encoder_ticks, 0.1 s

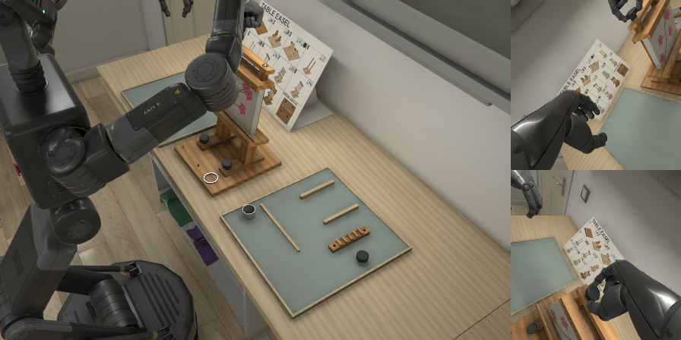R joints 112 10 -82 61 96 -79 24, 553 36 1236, -14 4 -99, 84 53 -10, 14, tips 13 27 124, 18 68 126, 7 45 70, -10 42 61, -22 41 57. L joints 117 66 -92 91 103 -75 -4, 497 344 1191, 0 0 -100, -87 50 0, 37, tips 15 -21 124, 21 -73 125, 4 -73 125, -12 -73 122, -27 -75 109. Torso joints 327. Base. Camera -40 -1010 1887, 37 61 -70, 85 -53 0
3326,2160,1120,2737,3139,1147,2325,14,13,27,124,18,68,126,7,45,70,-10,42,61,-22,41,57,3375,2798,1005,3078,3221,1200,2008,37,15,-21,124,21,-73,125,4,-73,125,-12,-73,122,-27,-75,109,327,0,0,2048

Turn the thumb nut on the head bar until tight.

3327,2160,1120,2737,3139,1148,2326,0,18,31,123,15,63,124,7,45,69,-10,42,61,-22,41,56,3375,2799,1005,3078,3221,1200,2008,37,15,-21,124,21,-72,125,4,-73,125,-12,-74,122,-28,-75,109,327,0,0,2048
